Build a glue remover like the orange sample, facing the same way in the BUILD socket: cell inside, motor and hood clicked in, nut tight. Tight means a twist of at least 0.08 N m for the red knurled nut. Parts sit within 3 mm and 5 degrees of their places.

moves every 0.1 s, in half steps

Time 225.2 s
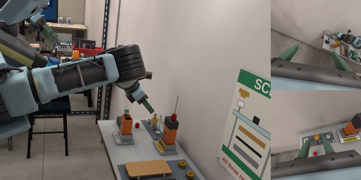C520 R527612509564574519528500404041e496544426 L409559561576564502532464412110e319583571

R514514504
R525526507
R527530510
R525526509
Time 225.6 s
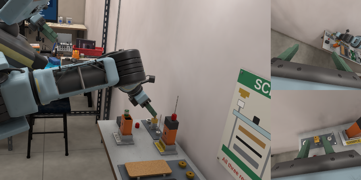C520 R531616510564574519528500404041e496548428 L409559561576564502532464412110e319583571

R521524507
R520522505
R512514504
hold
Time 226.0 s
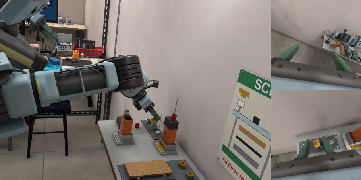C520 R535621511564574519528500404041e496552429 L409559561576564502532464412110e319583571

hold
hold
R500500498500500500460
hold
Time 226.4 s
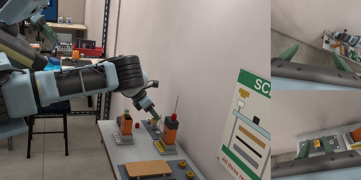C520 R535621511564574519528500404032e496552429 L409559561576564502532464412110e319583571

R500500500
hold
hold
hold
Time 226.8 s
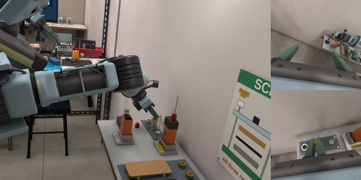C520 R535621511564574519528500404010e496552429 L409559561576564502532464412110e319583571

R500488500
R500466500
R500446500
R498440498
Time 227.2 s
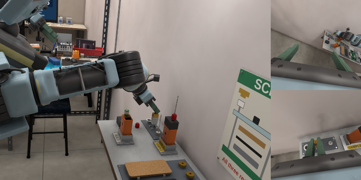C520 R535612511564574519529500404009e496549428 L409559561576564502532464412110e319583571

R485438490e496454485
R465436477
R446434467
R433440457500502500500
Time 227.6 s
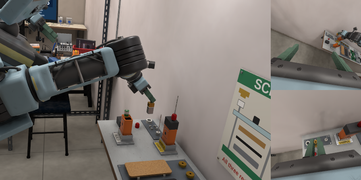C520 R526598506564574520529501404009e495538422 L409559561577564502532464412110e319583571

R427444454
R427446454
R435454461e488454470
R451466471
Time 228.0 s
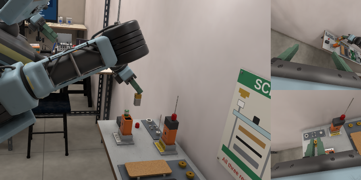C520 R511587496564574519528500404009e494528414 L409559561576564502532464412110e319583571

R472480482
R489492492
hold
hold
hold
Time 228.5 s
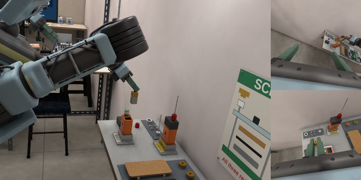C520 R509586495564574519528500404009e493525413 L409559561576564502532464412110e319583571

R493504479
R485508458
R485510448
R485514448500498502500e514510457
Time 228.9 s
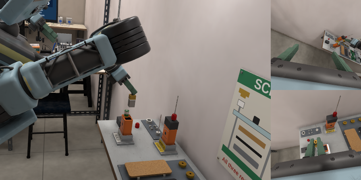C520 R506587487564574519528500404009e494525407 L409559561576564502532464412110e319583571

R489526462e522532469
R493540479500500500500
R497538492
R498528498
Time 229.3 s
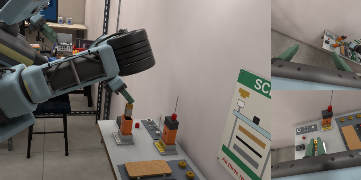C520 R505594482564574519529500404009e498531403 L409559561576564502532464412110e319583571

R498522500
R498520500
R500512500
R500512500
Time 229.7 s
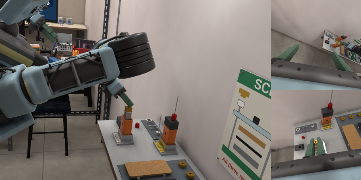C520 R504597481565574520529500404009e499533404 L408559561576564502532464412110e319583571

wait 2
R500502500
R500494500
R502496500
R502502498
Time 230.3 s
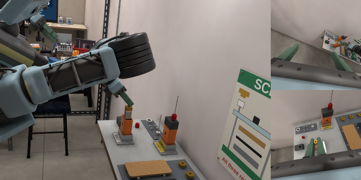C520 R505597481564574519529500404009e499532404 L409559561576564502532464412110e319583571

R500510498
R500510500
R500512500
hold
hold
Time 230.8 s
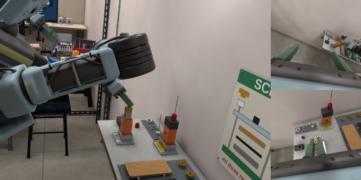C520 R505597481565574520529500404009e499533404 L408559561577564502532464412110e319583571

R502502500
R502494502e496490497
hold
R500500502
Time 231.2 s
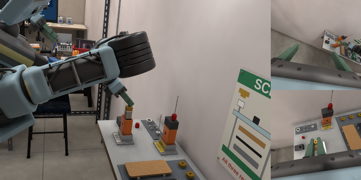C520 R505596482564574520529500404009e498532403 L409559562576564502532464412110e319583571

R500508502
R500514500
hold
R500512500
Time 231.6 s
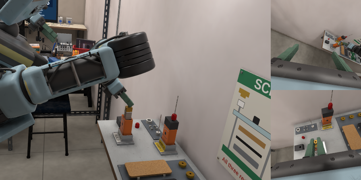C520 R505597482565574520529501404009e498532404 L408559561577564502532464412110e319583571

hold
hold
R500502500
R500494500
R498494500
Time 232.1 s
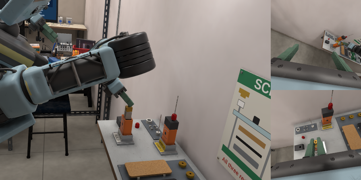C520 R505597482564574519529500404009e498532404 L409559562576564502532464412110e319583571

R496500499
R498510500
R500514500
hold
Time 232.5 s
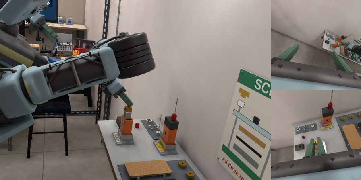C520 R504597482565574520529500404009e499533404 L408559561577564502532464412110e319583571

R500512500
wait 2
R502502500
R502494500
R502496500
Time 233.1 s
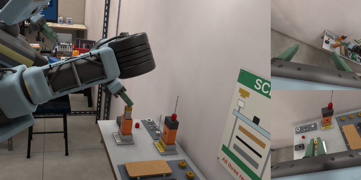C520 R504596482564574519529500404009e499533404 L409559562576564502532464412110e319583571

R500502502
R500510502
R500512500e499500504
R500512500
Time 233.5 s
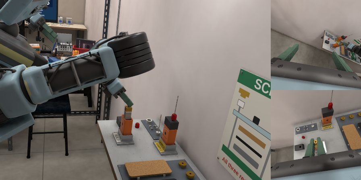C520 R504597482565574520529500404009e498532404 L408559561577564502532464412110e319583571

hold
hold
R502502500
R502494500
R502492498
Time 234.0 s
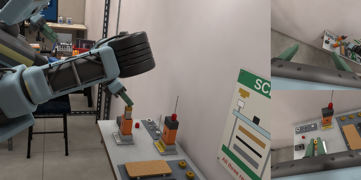C520 R505596482564574519529500404009e498532404 L409559562576564502532464412110e319583571

R503494496
R503502496
R502506498
R500510498
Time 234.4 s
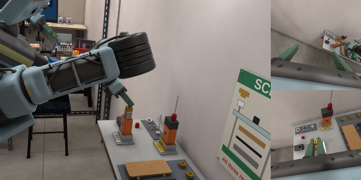C520 R505597481564574519529500404009e499532403 L409559561576564502532464412110e319583571

R500512500
R500508500
hold
hold
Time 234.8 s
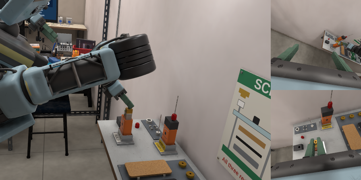C520 R505598481564574519529500404009e499533404 L409559561576564502532464412110e319583571

R498514500
R498528500
R500526500
R500518500500500502500
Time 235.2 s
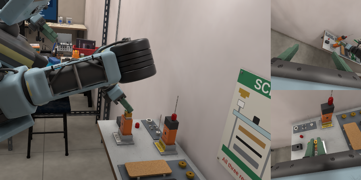C520 R505603481564574519529500404009e500536405 L409559561576564502532464412110e319583571

R500516500e502502502
R500520500499500504500
R500526500
R500532500497498506500
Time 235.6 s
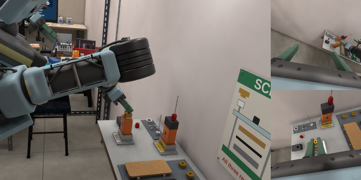C520 R505603481565574520528501404010e500536405 L408559561577564502532464412110e319583571

hold
hold
R498518500497500506500
R498508498499500504500
R498498500
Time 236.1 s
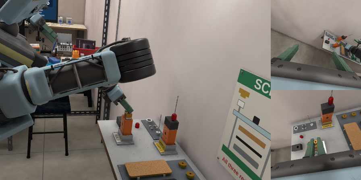C520 R505603481565574520529501404009e500536405 L409559561576564502532464412110e319583571

R498490500
R498484500
R498482500500500500500
R498488500
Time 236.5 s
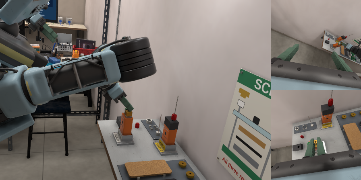C520 R505601481564574520529501404009e500535404 L409559561576564502532464412110e319583571

hold
hold
R500504500
R500510500
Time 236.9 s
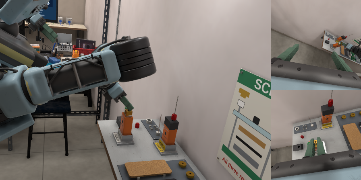C520 R505601481564574520529501404009e499535404 L409559561576564502532464412110e319583571

R500514500
R500514500e499500504
hold
R500500500500500500531
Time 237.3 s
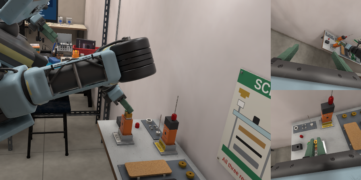C520 R505603481564574520529501404009e500535405 L409559561576564502532464412110e319583571

hold
hold
hold
hold
hold
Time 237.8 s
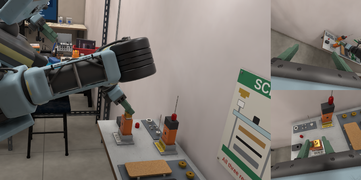C520 R505603481564574520529501404040e500535405 L409559561576564502532464412110e319583571

R482478496
R464458495
R446460515500500502500
R434474542497498504500e476478559
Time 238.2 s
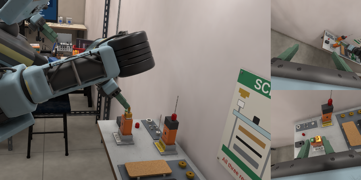C520 R500597481564574520529501404040e498531407 L409559561576564502532464412110e319583571

R441504563497498504500e475494579
R456536575497498504540e478520590
R480562574497498504500e485540581
R499578568499496504500e489552567
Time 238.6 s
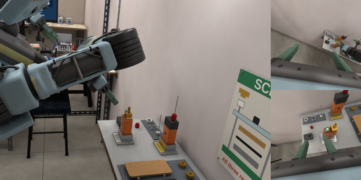C520 R488603497561577519531499405057e493535425 L408559562576564502532464412110e319583571

R510584562
R515582556500498502500
R514568544500498502500
R512550532500498502500
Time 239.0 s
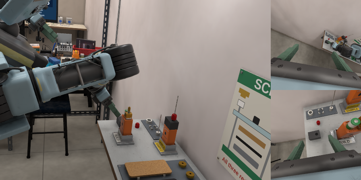C520 R491620510559578519532500405080e491547436 L409559562576564502532464412110e319583571

R508526515
R503508504
hold
hold
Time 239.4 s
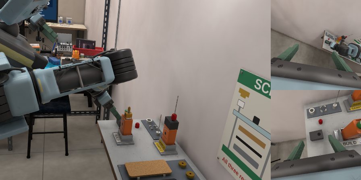C520 R492623512559579520532500405080e490550438 L409559561576564502532464412110e319583571

R512516502
R526530503
R527534506
R523528507e499514504
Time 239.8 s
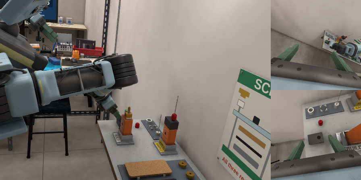C520 R496629513558579520532500405080e491553437 L409559561576564502532464412110e319583571

R519526507
R517522506
R510516503
hold
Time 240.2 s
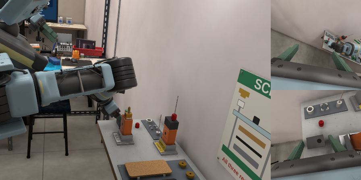C520 R499633514559579520532500405080e491556438 L409559561576564502532464412110e319583571

hold
hold
R500498500500500500460
R500500500500500500460
R500500500500500500460
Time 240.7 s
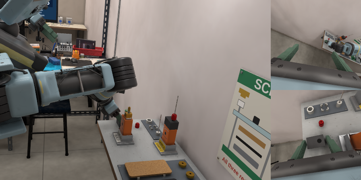C520 R499633514559579520532500405058e491556438 L409559561576564502532464412110e319583571

R500500500500500500460
R500500500500500500460
R500500500500500500490
R500488500500500500490
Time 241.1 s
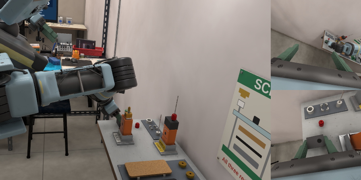C520 R499633514558579520532500405052e491556438 L409559561576564502532464412110e319583571

R500468500500500500490
R503444492
R508426483
R512416473500502500500e509440463
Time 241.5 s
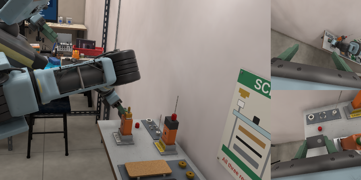C520 R500619511558579520532500405052e493549434 L409559561577564502532464412110e319583571

R514412468
R515412464500502500500
R518416456
R521424446500504500500
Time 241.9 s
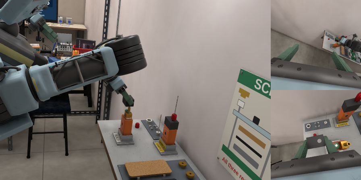C520 R504600502559578520531501405052e495537423 L409559561577564502532464412110e319583571

R527436435e510460429
R527456433500504500500e510470429
R522478442e510486441
R515494462
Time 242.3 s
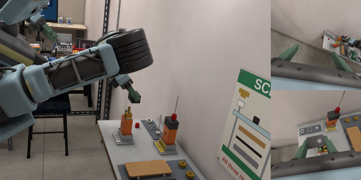C520 R509592489559578519529501404052e497531408 L409559561577564502532464412110e319583571

R508500483
hold
hold
hold
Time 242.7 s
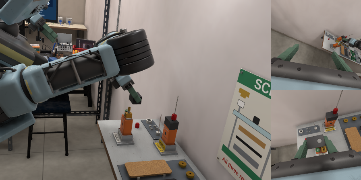C520 R509592488559579518529501404052e498531406 L409559562576564502532464412110e319583571

R483506490
R470514480
R474526480
R485538488498502502500
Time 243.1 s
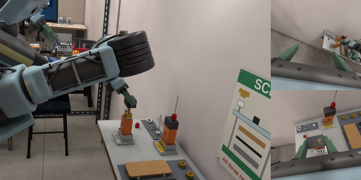C520 R505595484559578518529501404052e498532405 L408559561576564502532464412110e319583571

R494538497
R498530500e501506508
R498522500e501504504
R498518500
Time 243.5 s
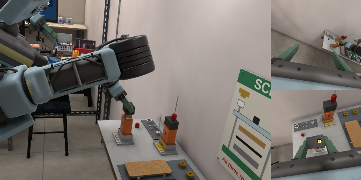C520 R504603484559579517528500404052e499534407 L408559561577564502532464412110e319583571

R498518500
R500516500
R500508500
hold
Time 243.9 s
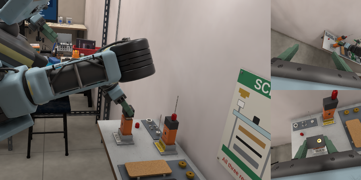C520 R504605484559579517528500404052e499536408 L409559561576564502532464412110e319583571

hold
R500514500
R500524500
R500524500502500502500
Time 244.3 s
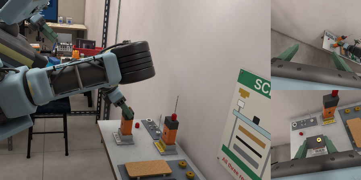C520 R504608484559579517528500404052e500538408 L409559561576564502532464412110e319583571

R500522500
R500528500499498504500
R502536500497498506500
hold
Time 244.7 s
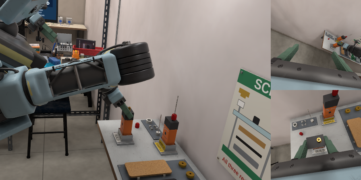C520 R504608484559578518528500404052e500539408 L408559561577564502532464412110e319583571

hold
hold
R502524500497500504500
R500512500500500502500e497496504
R500504500
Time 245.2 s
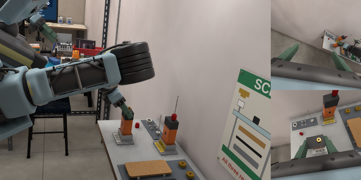C520 R504608484560578518528501404052e500538408 L408559561576564502532464412110e319583571

R500494500
R500486500
R500482500
R500488500
